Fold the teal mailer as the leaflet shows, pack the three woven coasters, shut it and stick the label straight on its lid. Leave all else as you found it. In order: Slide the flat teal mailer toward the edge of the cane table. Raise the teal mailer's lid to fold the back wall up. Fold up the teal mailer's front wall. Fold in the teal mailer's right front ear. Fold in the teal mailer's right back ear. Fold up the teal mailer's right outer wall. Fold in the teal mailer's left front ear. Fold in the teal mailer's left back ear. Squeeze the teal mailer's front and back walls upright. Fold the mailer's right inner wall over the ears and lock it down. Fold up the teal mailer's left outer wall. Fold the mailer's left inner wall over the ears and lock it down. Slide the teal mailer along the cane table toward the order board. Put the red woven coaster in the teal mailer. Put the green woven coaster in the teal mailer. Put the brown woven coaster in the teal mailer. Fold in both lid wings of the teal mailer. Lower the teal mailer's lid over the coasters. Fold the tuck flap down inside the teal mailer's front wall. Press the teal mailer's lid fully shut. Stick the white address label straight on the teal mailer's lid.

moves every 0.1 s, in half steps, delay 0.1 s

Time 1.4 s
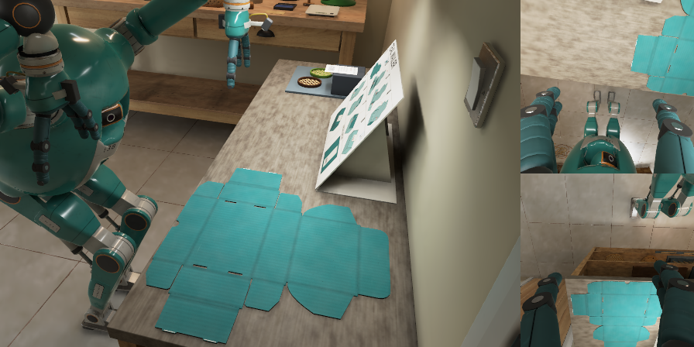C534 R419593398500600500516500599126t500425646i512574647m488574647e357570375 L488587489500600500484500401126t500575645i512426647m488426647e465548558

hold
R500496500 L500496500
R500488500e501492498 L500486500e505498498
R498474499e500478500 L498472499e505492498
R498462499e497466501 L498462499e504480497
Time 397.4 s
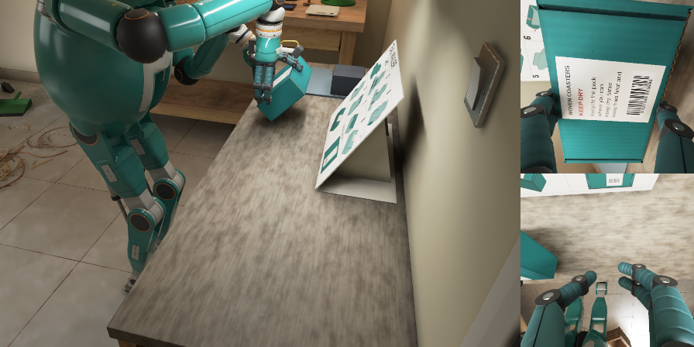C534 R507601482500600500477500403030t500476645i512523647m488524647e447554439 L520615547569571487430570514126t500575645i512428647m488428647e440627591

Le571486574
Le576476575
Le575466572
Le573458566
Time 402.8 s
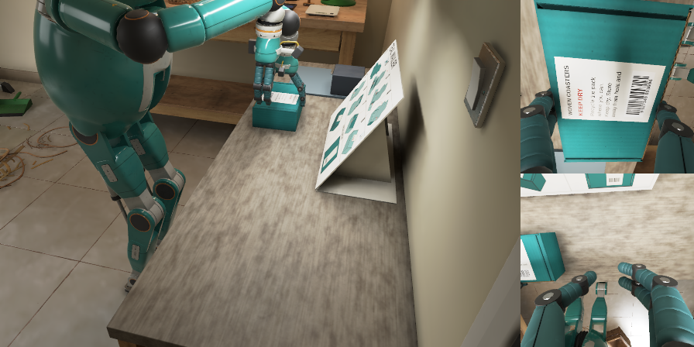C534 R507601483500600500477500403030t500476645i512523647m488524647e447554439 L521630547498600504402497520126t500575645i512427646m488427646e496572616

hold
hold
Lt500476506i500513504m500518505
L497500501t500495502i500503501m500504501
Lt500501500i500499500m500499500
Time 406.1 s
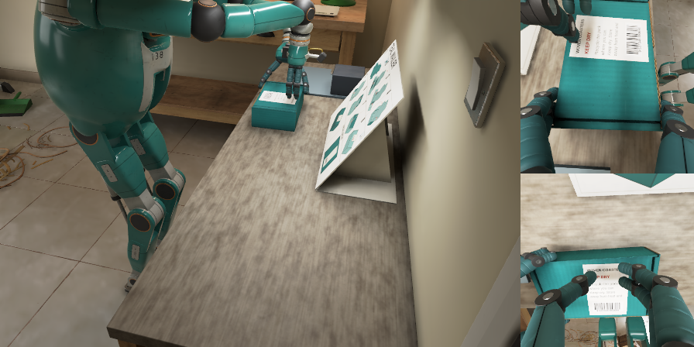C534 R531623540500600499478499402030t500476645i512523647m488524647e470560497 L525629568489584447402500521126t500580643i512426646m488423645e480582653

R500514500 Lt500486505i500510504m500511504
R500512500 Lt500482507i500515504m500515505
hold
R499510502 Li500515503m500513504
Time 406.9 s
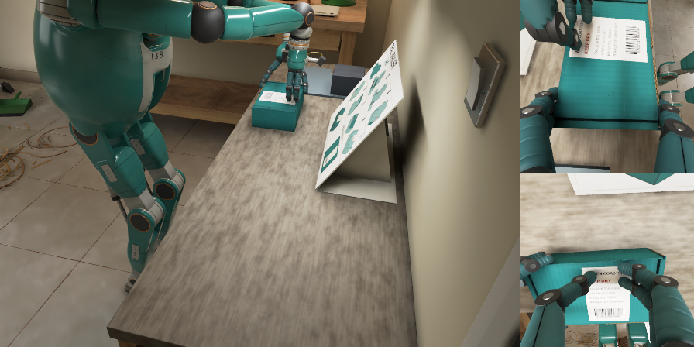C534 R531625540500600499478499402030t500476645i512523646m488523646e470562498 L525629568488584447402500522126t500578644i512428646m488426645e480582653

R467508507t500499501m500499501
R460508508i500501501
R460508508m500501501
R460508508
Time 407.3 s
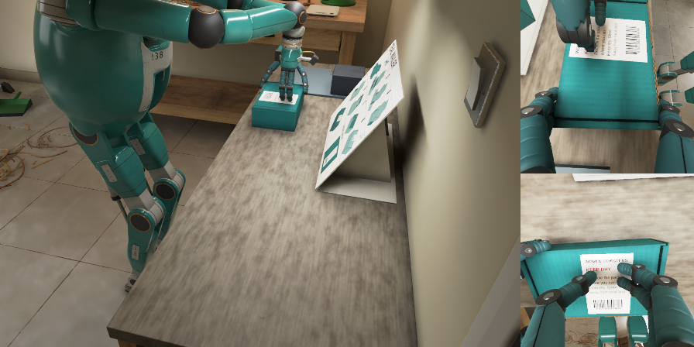C534 R525625542501600500478500402028t500476646i512522646m488521646e469563492 L525629568488584447402500522126t500578644i512428646m488426645e480582653

R460510508i500502501m500502501
R458510507t500499500m500503501
R458510507
R458510507i500502502
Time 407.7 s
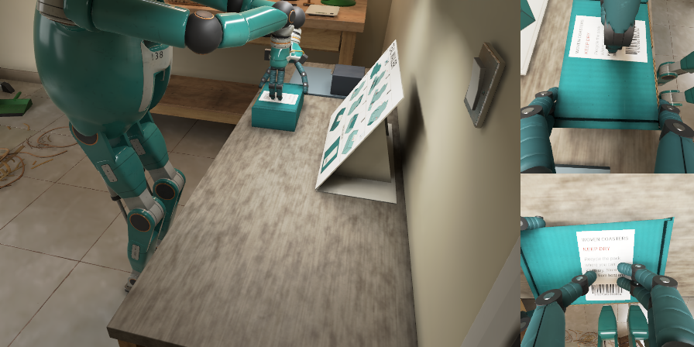C534 R517625543501600500478500402029t500476646i512522646m488521646e469565487 L525629568488584447402500522126t500578644i512428646m488426645e480582653

R462510507t500499500i500503502m500504501
R476510503
hold
Lm500511504
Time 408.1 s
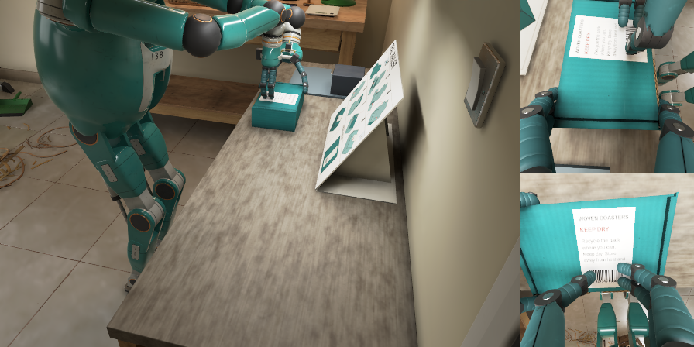C534 R512625545501600500478500402030t500475646i512521646m488523646e468566484 L525629568488584447402500522126t500578644i512428646m488426645e480582653

Rt500501500i500505502
Lt500488505i500510503m500507503
Lt500497501i500502501m500502501
Rm500503502 Lt500501499i500499500m500499500
Ri500506502 Lt500502499i500498500m500498500
Rm500502501 L500502500t500503498i500497499m500498499
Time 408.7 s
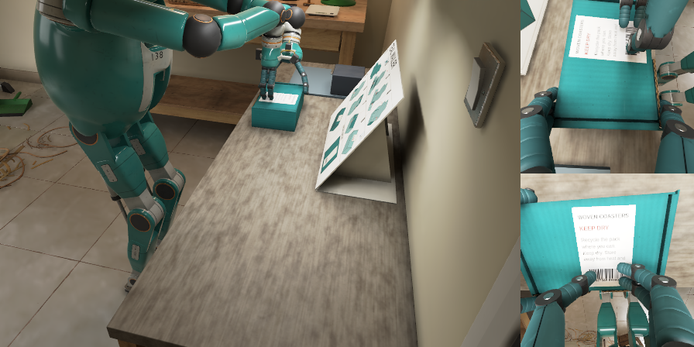C534 R511626545500600500478500402031t500476646i512522647m488525648e468566484 L525629568488584447402500522126t500580643i512426646m488423645e480582653

Rm500499499 Lt500504497i500494497m500495498
Lt500511492i500487492m500487492
Rm500498499 Li500486491m500485490
Lm500491493
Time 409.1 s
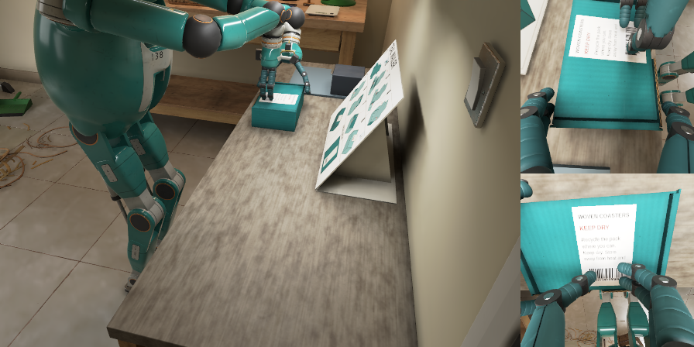C534 R511626545500600500478500402030t500476646i512523647m488524647e468566484 L525629568488584447402500522126t500588638i512417641m488415640e480582653

Lt500502498m500497497
Ri500506501
hold
R498496499 L503492504
R499466497 L504470518
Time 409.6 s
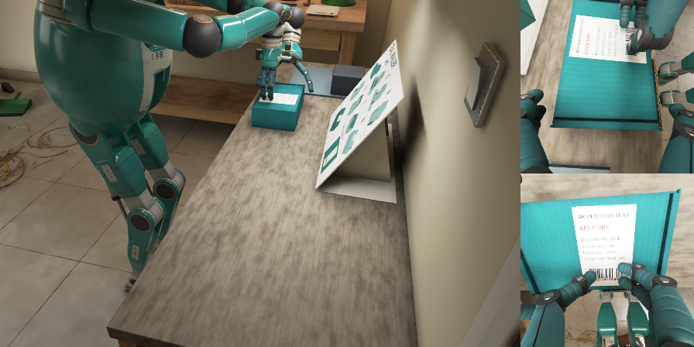C534 R511626545500600500478500402030t500476646i512523647m488523647e468566484 L525629568488584447402500522126t500592634i512410636m488409636e480582653

R503436495i500502500 L508450532
R513424489i500497499 L507440538
R522430480i500496499 L507442538
R532436470i500496499 L509440534
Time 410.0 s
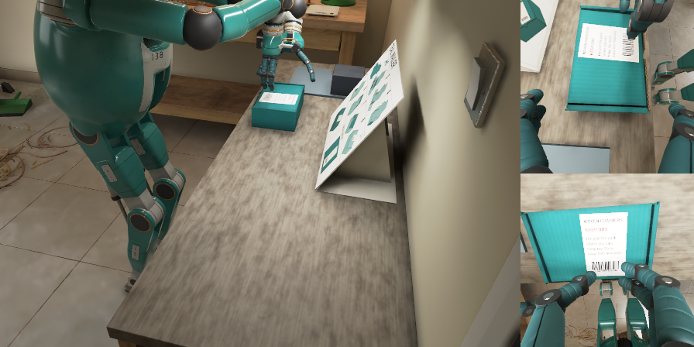C534 R512615544500600500478500402032t500476646i512527647m488523647e469560483 L526620573489584447402500521126t500592634i512410636m488409636e479577657

R537444465 L508440532
R539450466 L508442532e499462515
R533456472 L505452528
R521472482 L504470518
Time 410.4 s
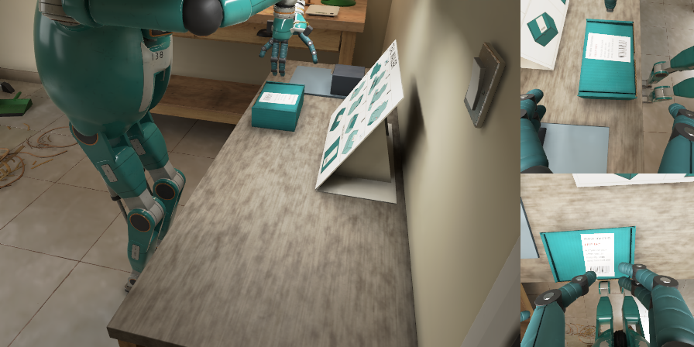C534 R520602537500600500478500402030t500476646i512523646m488523647e469552482 L528607581488584447402500522126t500592634i512410636m488409636e479569661

R509490491 L501490507
L502498501
hold
hold
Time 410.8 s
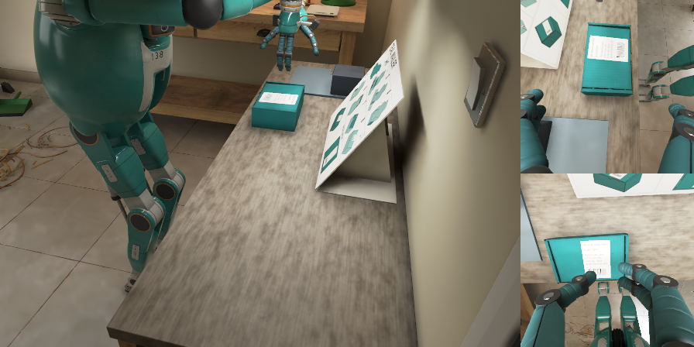C534 R523598534500600500478500402030t500476646i512523646m488523647e469549483 L528603583488584447402500522126t500592634i512410636m488409636e478567662

hold
hold
hold
L500502500
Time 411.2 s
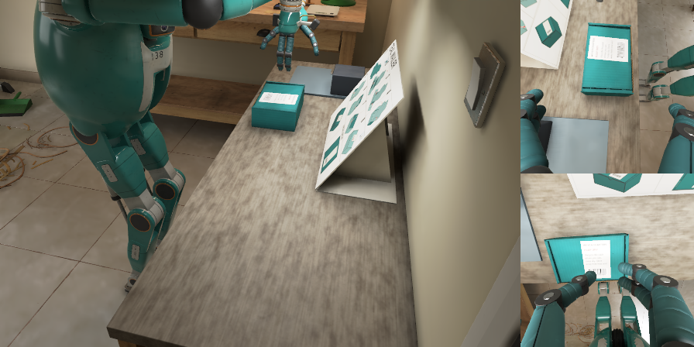C534 R523598534500600500478500402030t500476646i512523646m488523647e469549483 L528603583488584447402500522126t500592634i512410636m488409636e478567662

hold
hold
hold
hold
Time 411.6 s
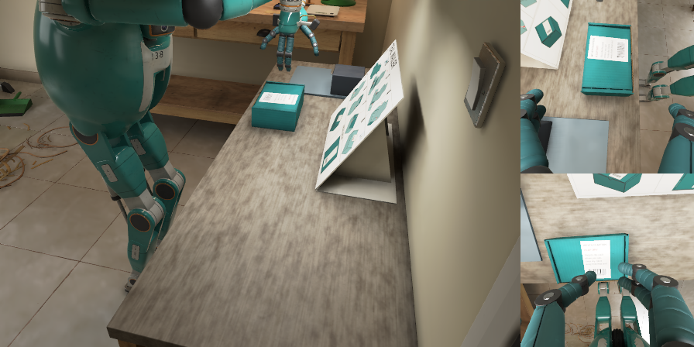C534 R523598534500600500478500402030t500476646i512523646m488523647e469549483 L528603583488584447402500522126t500592634i512410636m488409636e478567662

done
